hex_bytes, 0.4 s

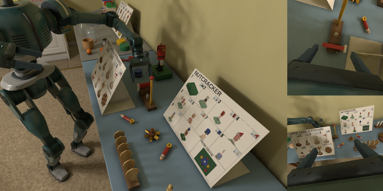R -379 319 610, 84 41 35, 40 -6 -91, 110. L -5 597 916, 17 87 -47, -94 0 -34, 97. Base. Camera 1474, 0 62 79, 100 0 0

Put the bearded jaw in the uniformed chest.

8008008008008008000007FB7F2A078008008001E2800800800
